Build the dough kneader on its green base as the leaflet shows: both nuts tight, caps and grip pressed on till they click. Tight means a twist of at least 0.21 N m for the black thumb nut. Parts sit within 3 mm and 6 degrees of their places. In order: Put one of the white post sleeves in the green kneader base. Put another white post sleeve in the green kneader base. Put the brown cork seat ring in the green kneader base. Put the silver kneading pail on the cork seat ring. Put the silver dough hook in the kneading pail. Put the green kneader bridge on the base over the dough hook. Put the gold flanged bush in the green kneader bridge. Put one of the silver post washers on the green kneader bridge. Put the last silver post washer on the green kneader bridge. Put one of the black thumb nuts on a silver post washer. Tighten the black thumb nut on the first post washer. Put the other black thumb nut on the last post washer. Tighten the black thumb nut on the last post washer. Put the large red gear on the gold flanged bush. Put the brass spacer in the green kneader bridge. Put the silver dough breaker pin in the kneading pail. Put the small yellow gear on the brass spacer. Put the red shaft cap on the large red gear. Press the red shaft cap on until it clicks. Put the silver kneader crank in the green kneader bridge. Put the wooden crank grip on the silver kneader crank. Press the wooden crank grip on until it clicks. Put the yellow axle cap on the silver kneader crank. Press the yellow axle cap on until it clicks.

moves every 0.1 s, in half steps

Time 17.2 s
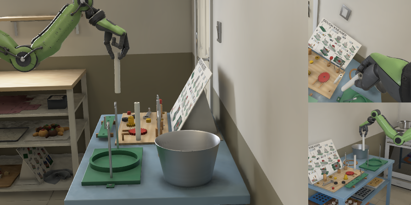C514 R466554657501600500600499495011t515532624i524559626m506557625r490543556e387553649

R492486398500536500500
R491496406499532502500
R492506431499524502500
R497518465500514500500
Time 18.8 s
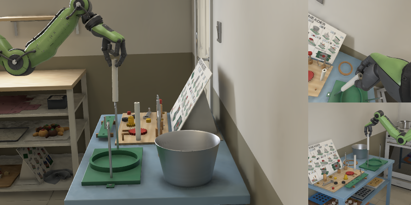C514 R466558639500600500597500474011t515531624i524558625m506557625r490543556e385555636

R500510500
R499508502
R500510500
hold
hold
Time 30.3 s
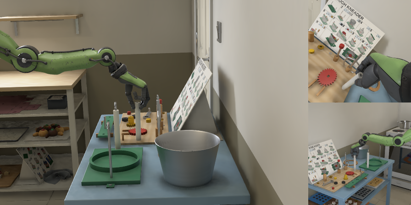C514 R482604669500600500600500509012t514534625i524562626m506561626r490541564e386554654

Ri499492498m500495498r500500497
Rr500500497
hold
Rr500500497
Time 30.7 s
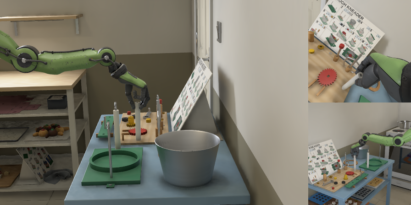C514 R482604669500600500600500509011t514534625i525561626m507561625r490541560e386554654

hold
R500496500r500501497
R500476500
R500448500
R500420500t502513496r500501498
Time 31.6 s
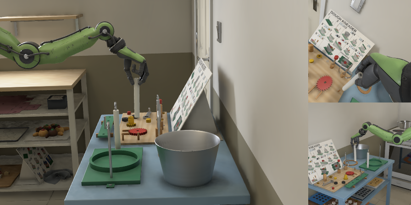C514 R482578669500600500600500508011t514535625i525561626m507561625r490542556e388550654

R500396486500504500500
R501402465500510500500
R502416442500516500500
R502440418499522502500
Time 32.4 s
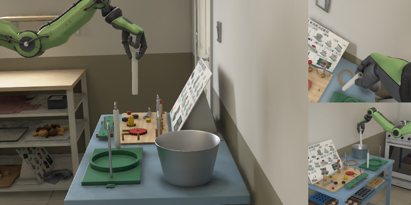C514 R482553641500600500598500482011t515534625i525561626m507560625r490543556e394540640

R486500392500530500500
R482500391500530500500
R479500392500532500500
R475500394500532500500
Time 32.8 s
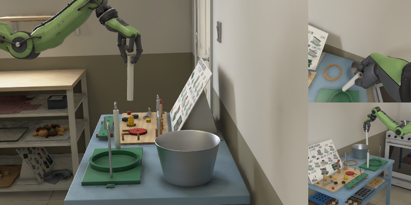C514 R479553619500600500592500460011t515534625i525561626m507560625r489543556e392540628

R471500396500532500500
R467500396500532500500
R464500396500534500500
R460498399500534500500
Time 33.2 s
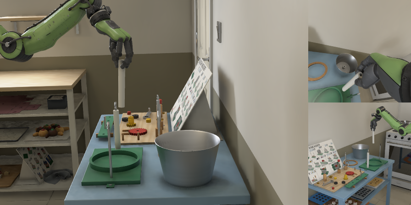C514 R473553597500600500579500439011t515534625i525561626m507560625r489543556e389539617

R458500402500534500500
R461500413498530499500
R464502430498526499500
R476510459500516500500
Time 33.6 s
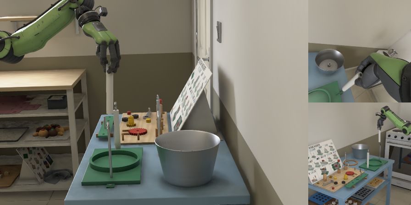C514 R466553579501600500564500423011t515534625i525561626m507560625r489543556e384538607

R489520484499508502500
R497516498
hold
hold
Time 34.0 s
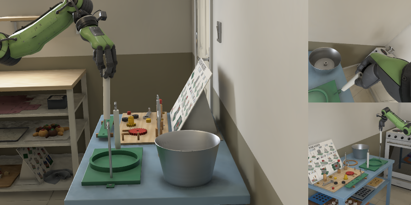C514 R464556577500600500561500421011t515534625i525561626m507560625r489543556e383540606

hold
hold
hold
R501508503499502497500
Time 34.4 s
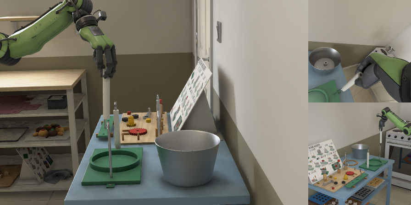C514 R464556577500600500561500421011t515534625i525561626m507560625r489543556e383540606

R500514504499504494500
R498516503499506494500
R496512502499504494500
R496510502499504494500
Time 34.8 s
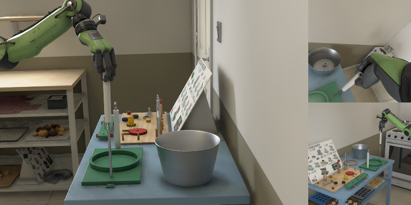C514 R464559577504600499559497419011t515534625i525561626m507560625r489543556e381543606

R496508502
hold
R497500501500502500500t501511497i498491497
hold
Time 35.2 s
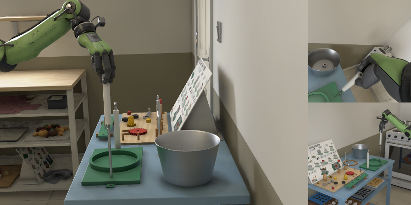C514 R464560577505600499557496418011t515534625i525561626m507560625r489543556e380544605

R500500500
hold
R502502501
R499516502
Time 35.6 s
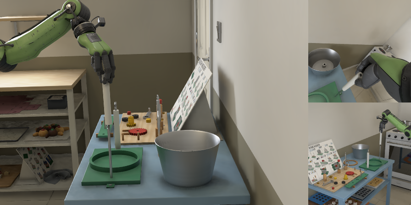C514 R464560577505600499557496418011t514534625i524561626m507560625r489543556e380544605

R499536502
R500560500
R500578500
R500590500
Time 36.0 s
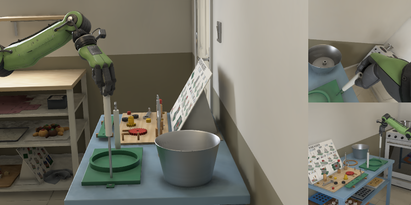C514 R464571577505600499557496418012t514534625i524561626m507560625r489543556e377549606

R500592500500496500500
R501594503500494500500
R501592503499494497500
R500584500499494497500
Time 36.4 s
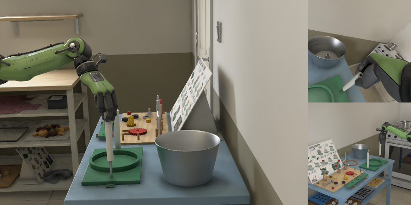C514 R464591577505600499560496420011t514534625i524561626m507560625r489543556e373555607

R500572500500492500500
R499552502500494500500
R499534502500496500500
R499514502
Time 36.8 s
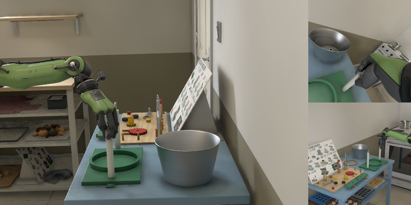C514 R464603577506600499563496422011t514534625i524561626m507560625r489543556e371558609

R499504502
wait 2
Rt501506499i499496499m500498499
Rt500499500i500499500m500499500
Rt500498500i500501500m500501500
Rt500497500i500503500m500503500
Rt500496500i500504500m500504500
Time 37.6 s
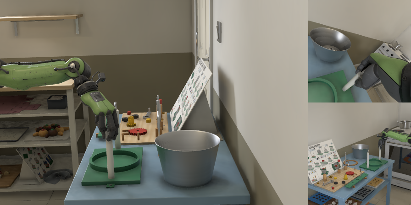C514 R463604577505600499563496422017t514531625i524564626m507563626r489543556e371558609

Rt500492500i500507500m500508500r500499502
Rt501493499i499506499r500499505
hold
Ri499501500m500501500r501499505
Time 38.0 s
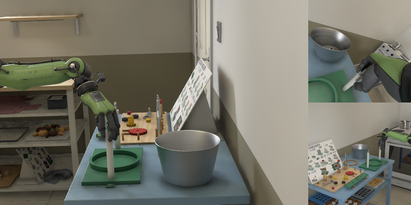C514 R463604577505600499563496422030t515524624i524570625m507570626r489542560e371558609

Rr501499505
Ri500499500
Rr500499503
R500486500499500502500
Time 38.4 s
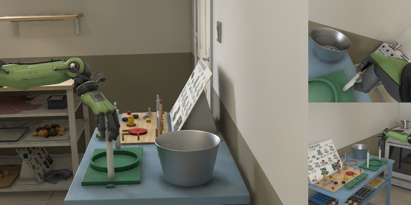C514 R463604577505600499563496422030t515524624i523569626m507569626r490541565e371558609

R502464501501502506500
R503442502502504508500
R503426502502506508500
R502426501
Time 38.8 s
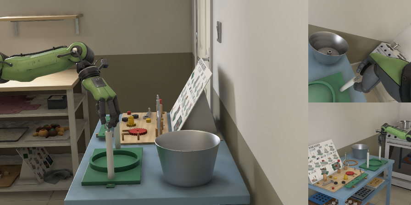C514 R464591578501600500561500421030t515524624i523569625m507569626r490540566e375554609

R500438500
R499460502500502500500
hold
hold
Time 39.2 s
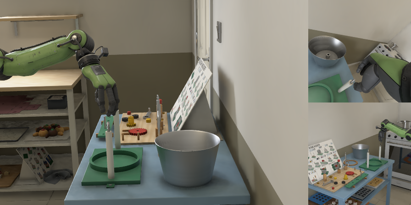C514 R464584578500600500560500420030t515524624i523569625m507569626r490540566e376551608

R500500500
hold
B500500505
B500500518
R502500501 B500500536
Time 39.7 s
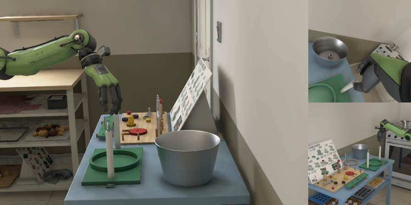C514 R467584583500600500562500422030t515524624i523569625m507569626r490540566e378551609

R504500505 B500500552
R503500507 B500500562
B500500564
B500500558
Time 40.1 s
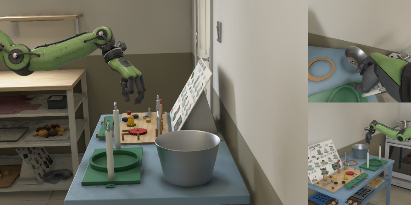C514 R483584616500600500575500434030t515524624i523569625m507569626r490540566e390551625

B500500545
B500500528
R499500497 B503500512
R500500496 B513500508
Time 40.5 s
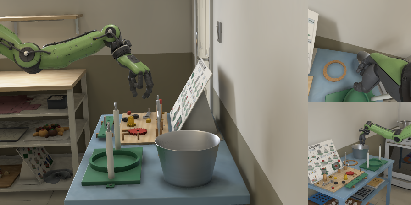C514 R487584630500600500580500440030t515524624i523569625m507569626r490540566e395551634

R501500498 B529500515
B544501525
B553501532
R508506510 B554502533
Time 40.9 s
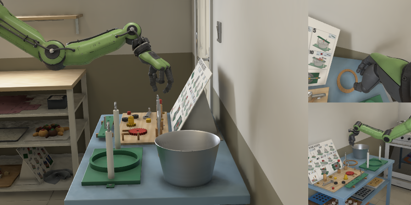C514 R508584653500600500584500446030t515524624i523569625m507569626r490540566e412551648

B549501530
R492494497500500500500 B538501522
R493494493 B522500512
hold
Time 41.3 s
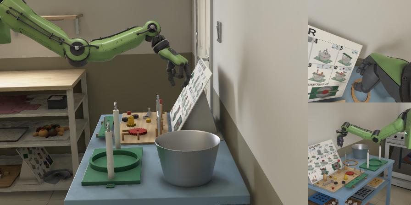C514 R522585672500600500587500451030t515524624i523569625m507569626r490540566e429551664

hold
hold
hold
hold
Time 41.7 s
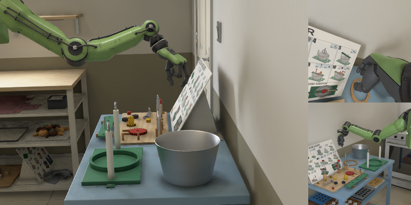C514 R521584670500600500587500451030t515524624i523569625m507569626r490540566e429551663

hold
hold
hold
hold
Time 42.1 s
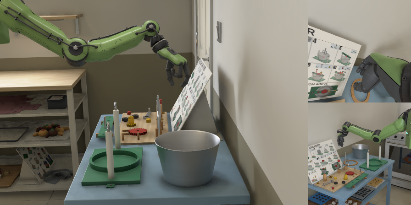C514 R521584670500600500587500451030t515524624i523569625m507569626r490540566e429551664

hold
hold
Rt500496501i500506501m499496498
Rt500486502i498518502m498483486
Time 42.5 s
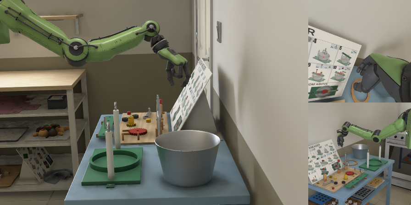C514 R521584671500600500587500451033t515522625i523572626m506567624r490540566e429551664

Rt500473501i494529500m499476469
Rt500469498i493529497m500479459
Rt501477497i494519496m501492468
Rt500488497m501499480
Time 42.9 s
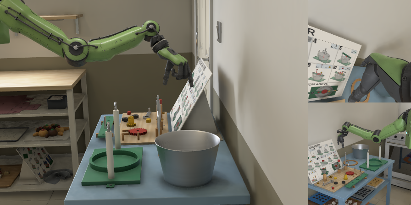C514 R521584671500600500587500451069t515490624i516604624m506544581r490540566e429551664

Rm501500491
hold
R498500499t500508502i499493502
R492508483500508500500t500515501i499483499
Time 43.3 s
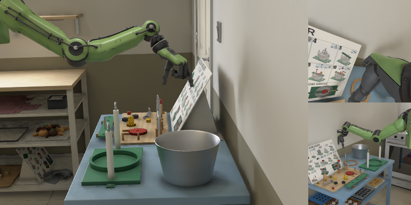C514 R521584670500600500587500450066t515492624i515602625m507543575r490540566e429551663

R485518464500516500500t500516498i500483497
R474532443500526500500t500512495i500488493
R467540434500532500500t500510489i501488484
R463554431500534500500t501511485i501489486
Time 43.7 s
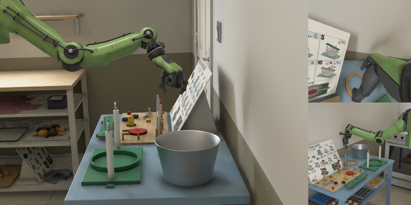C514 R516591658500600500575500434036t515510617i515579613m507543575r490540566e426554657

R465566435500532500500t501511487i501490490
R469582445500522500500t501511492
R474592455500512500500t500503498i500499500m500500499
R478604467500500500500t500502499i500498500
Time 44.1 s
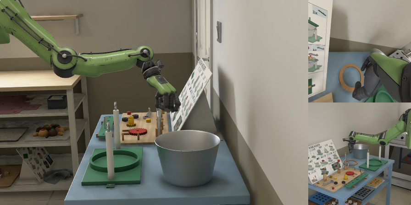C514 R510609648500600500565500424023t516520607i516574607m507543574r490540566e420558651

R483608478500490500500t500502500i500497500
R486604484500482500500
R489594491500478500500t500500499i500499500
R492572495500482500500t500503499i500496499m500500498r500500498
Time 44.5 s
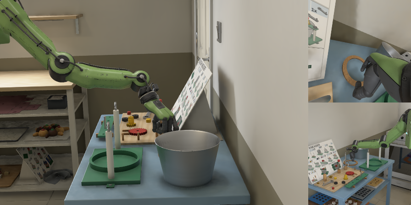C514 R507630645500600500574500433020t517522606i517571607m507543574r490540566e417562653

R494548494500486500500t501500500i500499500m499500500r500500501
R498524496t500503500i500497499m500500499r500500499
Rt500500501i499502501m500500501r500500501
R499500502
Ri500502501m500500501r500500501
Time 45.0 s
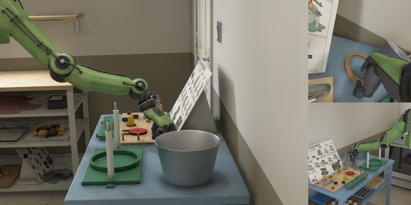C514 R507635644500600500577500437018t517523607i517570608m506543574r490540566e417563654

hold
hold
R498518496500496500500
R496536495500490500500
R495542497500488500500
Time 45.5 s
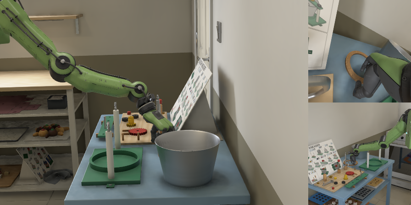C514 R506639643500600500579500439019t517523607i517570608m506543574r490540566e417563655

R496534495500488500500
R496520495
R498506499
R497504501500500500500
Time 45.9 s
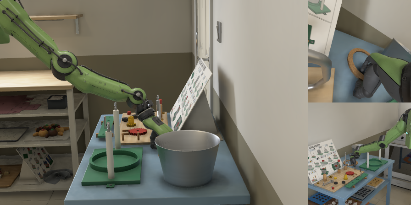C514 R506643643500600500582500443018t517523606i517570607m506543574r490540566e419562657

Ri499501501
hold
Rt501504500i500497501
Rt501505500i500496501
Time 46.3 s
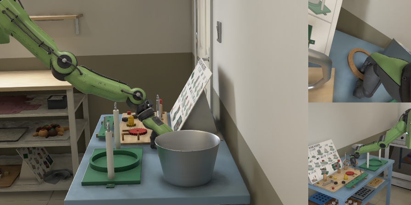C514 R506643643500600500583500443016t517525607i517569607m506543574r490540566e418562657

hold
Ri500495500
Ri500495500
Rt500501500
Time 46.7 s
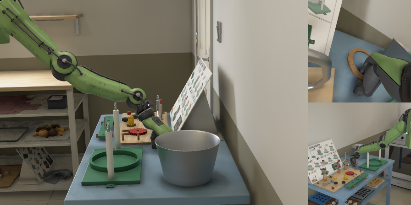C514 R506643643500600500582500443010t517529606i518563607m506543574r490540566e418562657

Rt500502500i500496500
Rt500503500i500496501
Rt500504500i500496501
Rt500504500i500496500
Rt500499500i500499500
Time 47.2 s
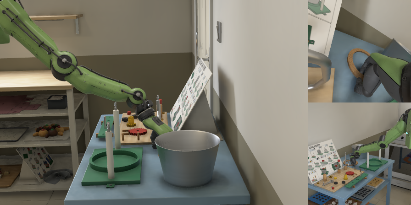C514 R506643643500600500582500443005t517532607i518560608m506543574r490540566e418562657

Rt500501499i500498499m500500499r500500499
Rt501503498i501496498m500500497r500500497
hold
R497504501t501504499i501495499m500500497r500500497
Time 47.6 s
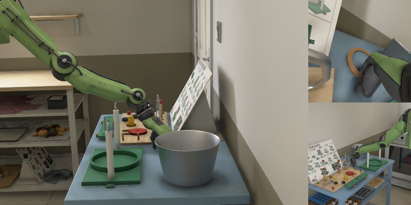C514 R506643643500600500582500443004t518532606i518560607m506543571r490540564e418562657

Rt500504499m500500497r500500497
Rm500500497
R499502502502502501500t500504498m500500497r500500497
R503482507502514504500
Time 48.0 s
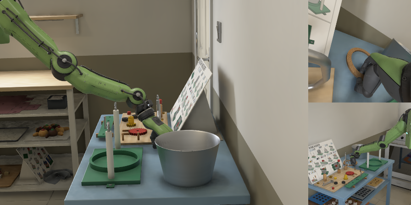C514 R506643643500600500582500443004t518532606i519559608m506543568r490540560e419562657

R507460512506526506500m500500497r500501497
R515440514507532507500
R515432514506534509500m500500497r500501498
R513420513506532506500
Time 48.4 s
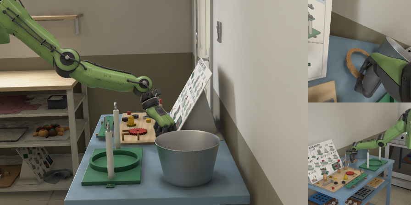C514 R508632646496600505568507427004t517533606i518560608m506543565r490541557e422559658

R512410510502528504500i501495497m500501498r500501498
R510400506501524503500
R509394508502522501500
R506394506500518500500
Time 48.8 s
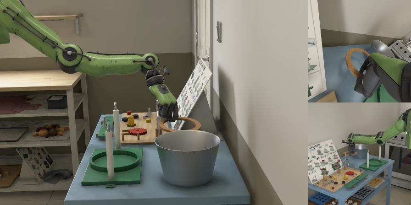C514 R510612648495600508553509416004t518533606i519559608m506544563r490542556e425555656

R506394506500514500500
R505396503499510502500
R503400502499508502500
R500418500
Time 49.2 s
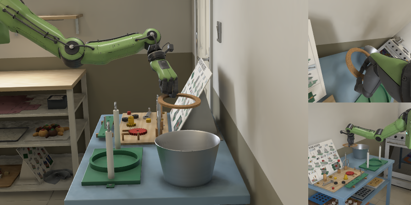C514 R511590648496600508546509412004t518533606i519559608m506544563r490542556e428549655

R500442500500502500500
R500470500
hold
hold
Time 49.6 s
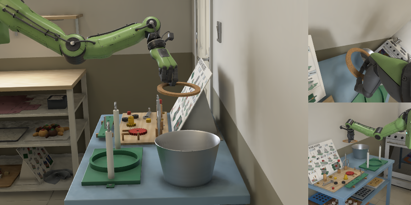C514 R512582648496600508545509411004t518533606i519559608m506544563r490542556e430547654

hold
hold
B500500499
B498500493
B496500480
